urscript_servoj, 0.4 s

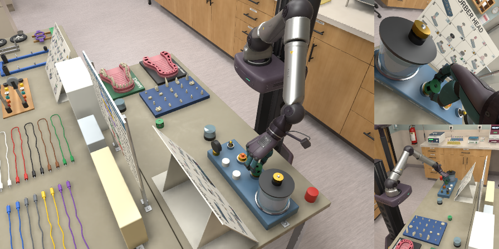R joints -81 51 -16 82 -42 40 91, 358 523 86, 7 -8 -99, 98 19 6, 22, tips 16 26 124, 23 65 125, 6 63 125, -10 43 56, -22 42 51. Torso joints 677. Base. Camera 792 1080 923, -23 -70 -67, -94 35 -5
servoj([-1.4135, 0.8837, -0.2733, 1.4281, -0.7244, 0.6904, 1.5817])
rq_move(195)
set_thumb([0.016, 0.026, 0.124])
set_index([0.023, 0.065, 0.125])
set_middle([0.006, 0.063, 0.125])
set_ring([-0.010, 0.043, 0.056])
set_little([-0.022, 0.042, 0.051])
set_torso([0.677])
set_base([0.000, 0.000, 0.0000])

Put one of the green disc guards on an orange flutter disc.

servoj([-1.4159, 0.8920, -0.2757, 1.4278, -0.7257, 0.6849, 1.5891])
rq_move(236)
set_thumb([0.017, 0.032, 0.123])
set_index([0.022, 0.060, 0.124])
set_middle([0.007, 0.062, 0.124])
set_ring([-0.011, 0.042, 0.057])
set_base([0.000, 0.000, 0.0004])
